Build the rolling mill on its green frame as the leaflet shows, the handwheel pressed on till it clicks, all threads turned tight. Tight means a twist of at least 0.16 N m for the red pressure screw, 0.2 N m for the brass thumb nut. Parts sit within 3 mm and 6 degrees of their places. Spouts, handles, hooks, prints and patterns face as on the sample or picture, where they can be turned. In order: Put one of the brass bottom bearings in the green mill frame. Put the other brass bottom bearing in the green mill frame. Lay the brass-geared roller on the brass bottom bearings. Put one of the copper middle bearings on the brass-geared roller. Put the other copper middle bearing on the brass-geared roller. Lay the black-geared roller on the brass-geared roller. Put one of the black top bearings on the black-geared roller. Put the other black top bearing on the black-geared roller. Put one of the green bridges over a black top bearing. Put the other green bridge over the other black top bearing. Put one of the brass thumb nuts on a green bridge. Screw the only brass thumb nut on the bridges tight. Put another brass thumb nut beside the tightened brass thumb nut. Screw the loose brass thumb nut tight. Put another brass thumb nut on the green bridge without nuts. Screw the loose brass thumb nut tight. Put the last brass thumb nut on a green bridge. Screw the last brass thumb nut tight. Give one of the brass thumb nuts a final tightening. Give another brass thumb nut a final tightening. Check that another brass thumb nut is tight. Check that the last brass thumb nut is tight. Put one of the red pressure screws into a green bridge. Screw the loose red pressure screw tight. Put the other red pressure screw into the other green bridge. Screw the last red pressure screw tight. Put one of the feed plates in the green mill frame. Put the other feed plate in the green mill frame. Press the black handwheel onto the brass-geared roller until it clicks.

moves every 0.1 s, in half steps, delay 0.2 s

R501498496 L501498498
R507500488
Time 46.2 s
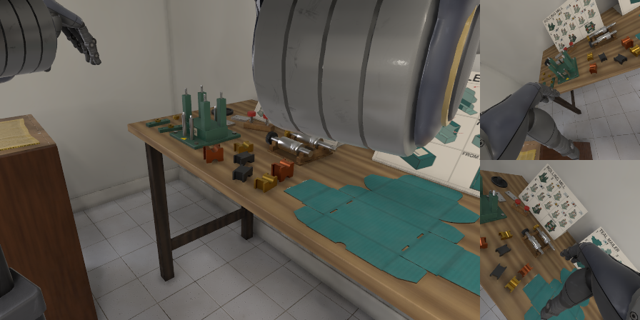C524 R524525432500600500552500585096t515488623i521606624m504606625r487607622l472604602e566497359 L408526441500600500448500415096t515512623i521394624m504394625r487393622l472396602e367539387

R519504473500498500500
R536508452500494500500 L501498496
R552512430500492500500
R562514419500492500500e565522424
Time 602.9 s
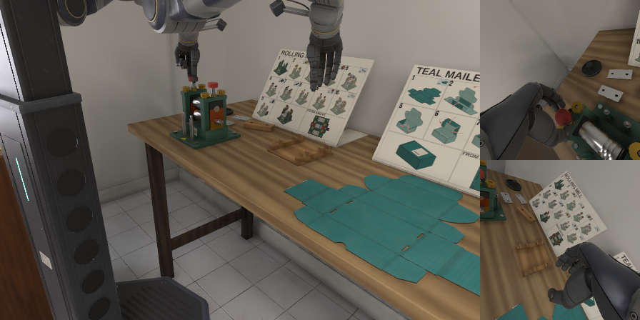C524 R545540460500600500527500596044t515517624i522576626m504576626r487576621l473578609e510483363 L459552542500600500523500403036t516479624i524428626m506427626r490460566l479461560e404480557

hold
Lt500495500i500506500m500506500
Lt500494500i500506500m500501500
Lt500497499i500501499
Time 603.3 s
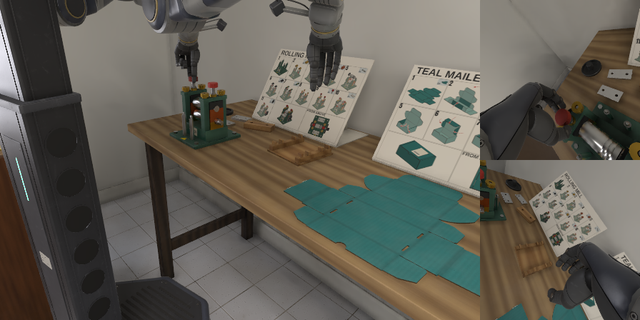C524 R545540460500600500527500596044t515517624i522576626m504576626r487576621l473578609e510483363 L459552542500600500523500403029t515476625i524432626m506432626r490460566l479461560e404480557

Lt500494498i499504498m500504498r500500499l500500499
Lt501489497i499506498m500507497r500500497l500500497
Lt501485496i499509498m500509497
Lr500500497l501500497
L498498499500504500500r500500497
L498498499500516500500r500500497l501499498
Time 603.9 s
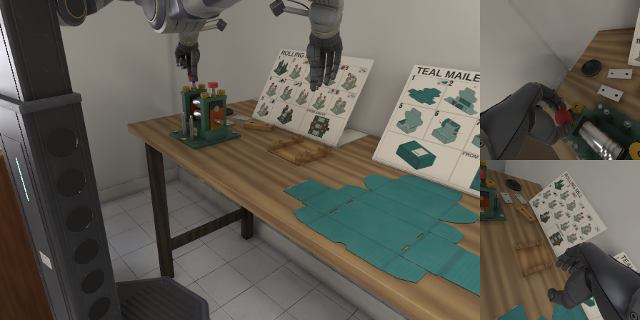C524 R545540460500600500527500596044t515517624i522576626m504576626r487576621l473578609e510483363 L459552542500600500523500403024t515473624i524434625m506434625r490460564l479460557e404480557

L498498499500528500500r500500497l500500498
L498498501499550498500e456484505
L498498501499578498500r500499497l500500498
L498498499500596500500e401478504
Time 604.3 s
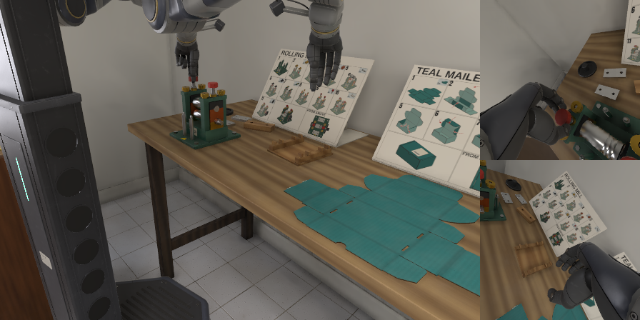C524 R545540460500600500527500596044t515517624i522576626m504576626r487576621l473578609e510483363 L459552542500600500507500400024t515473624i524434625m506434625r490460560l479460554e398478558

L498500499500600500500
L498500499500596500500r500499498l500499499e381524500
L498498499499588498500e386552496
L498500499498584499500e407546490
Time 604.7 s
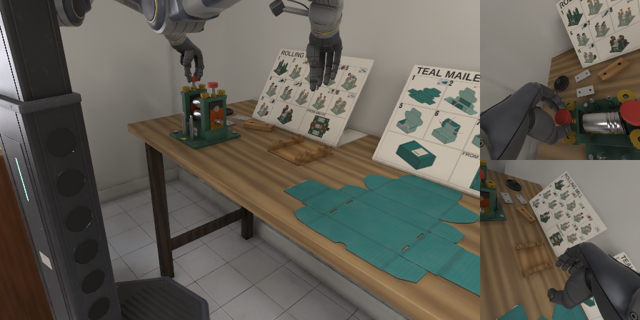C524 R545540460500600500527500596044t515517624i522576626m504576626r487576621l473578609e510483363 L459552542500600500448500415024t515474624i524435625m506434625r490459558l479460553e382476559

L498500499500578500500t501485496m500507498r499498499l500499499
L498500499500570500500
L498498499500564500500
L498498499499564498500
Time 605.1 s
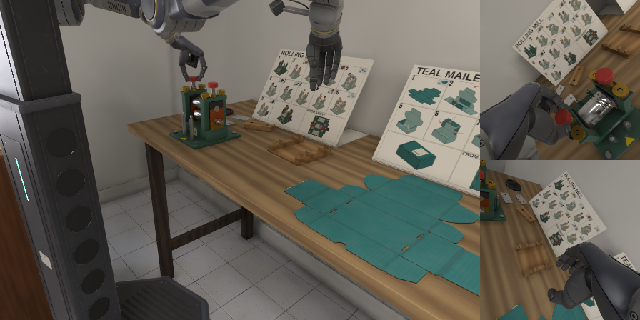C524 R545540460500600500527500596044t515517624i522576626m504576626r487576621l473578609e510483363 L459552542500600500405500468024t515473624i524435625m506434625r490458556l478458551e360483556

L499498498499566498500e487568504
L499498498500566500500e500598508
L498498499500574500500
L498500499500588500500
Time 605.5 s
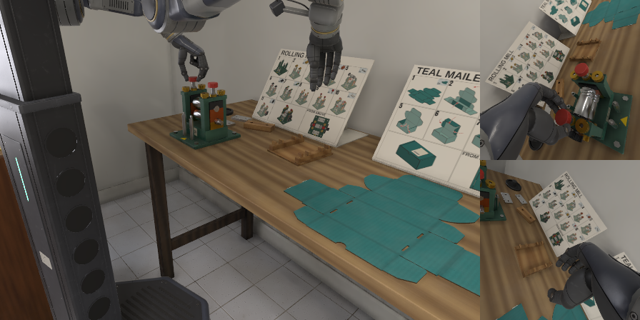C524 R545540460500600500527500596044t515517624i522576626m504576626r487576621l473578609e510483363 L459552542500600500401500516024t516474624i524435625m506434626r490457556l478458551e357496557

L499500498502598499500
L498498499502602499500e585520519
L498498499500604500500
L498498499500604500500e604490513
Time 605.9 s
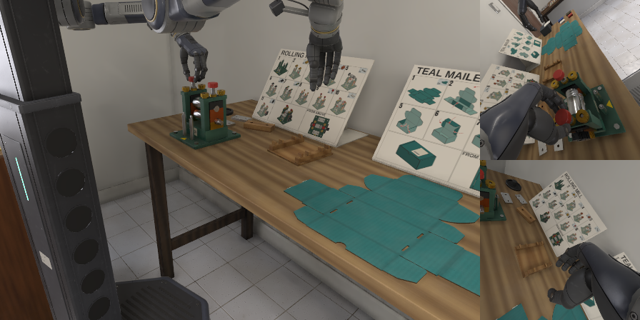C524 R545540460500600500527500596044t515517624i522576626m504576626r487576621l473578609e510483363 L459552542500600500432500574024t516473624i524435625m506434626r490457556l478458551e370506560

L498498499502604499500
L498498499502604499500e604478498
L498498499502596501500e592458494
Re502500501 L498498499502580501500e574436490
